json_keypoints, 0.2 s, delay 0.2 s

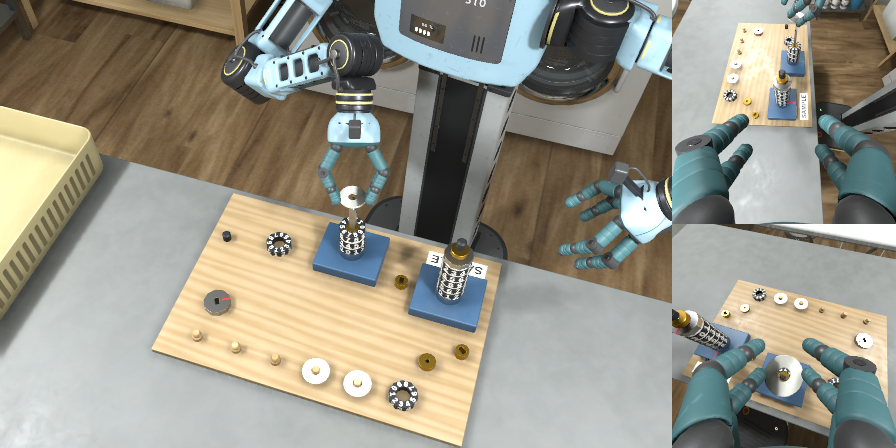R 461 -24 215, 60 28 -75, 44 -90 1, 38, tips 19 -27 131, 19 27 131, -19 27 131, -19 -28 131. L 425 319 280, 11 -64 -76, -99 -17 0, 72, tips 19 44 131, 19 -44 131, -19 -44 131, -19 44 131. Camera 1116 266 1111, -53 -26 -81, -44 90 0
{"right": {"points": [389.3, -58.5, 305.0, 448.1, 1.6, 214.7, 473.4, -50.3, 215.1], "thumb": [18.6, -27.0, 130.9], "index": [18.6, 26.9, 131.3], "middle": [-18.6, 27.5, 131.2], "ring": [-18.6, -28.0, 131.4]}, "left": {"points": [411.2, 395.9, 371.4, 379.4, 310.9, 280.3, 470.0, 326.8, 280.3], "thumb": [18.6, 43.8, 131.1], "index": [18.6, -44.4, 131.3], "middle": [-18.6, -43.7, 130.8], "ring": [-18.6, 43.9, 131.3]}}

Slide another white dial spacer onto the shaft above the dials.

{"right": {"points": [387.5, -58.4, 283.6, 445.5, 2.0, 192.8, 471.0, -50.0, 193.0], "thumb": [18.6, -27.2, 130.9], "index": [18.6, 27.1, 131.5], "middle": [-18.6, 23.0, 130.4], "ring": [-18.6, -22.4, 130.4]}, "left": {"points": [411.7, 395.7, 371.2, 379.9, 310.8, 280.2, 470.4, 326.7, 280.2], "thumb": [18.6, 43.6, 131.5], "index": [18.6, -45.0, 131.2], "middle": [-18.6, -44.1, 130.8], "ring": [-18.6, 43.6, 130.8]}}
